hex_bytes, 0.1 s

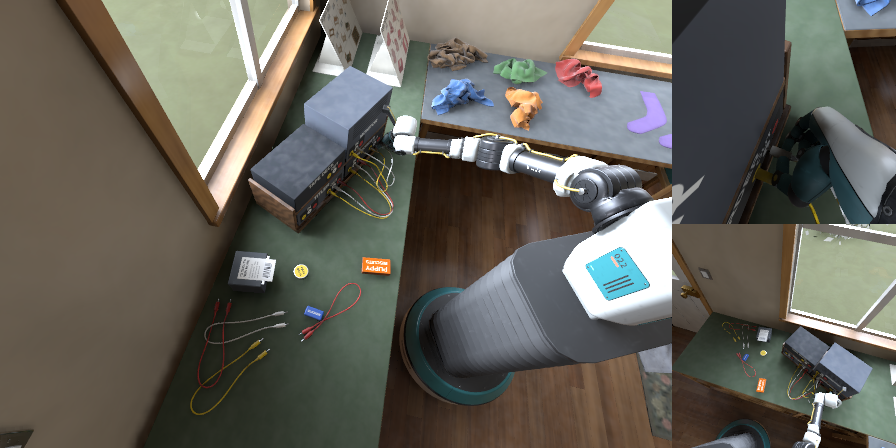R 216 1007 929, -57 82 -3, 54 40 74, 0, tips 18 35 105, 18 56 108, 7 45 63, -10 43 57, -22 42 52. Base. Camera 1054, 3 88 48, 100 -3 0

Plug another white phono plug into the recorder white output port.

81F7F580E80480C812FFF7FF8287E68007DA7E6800800800800800800800800800800800800
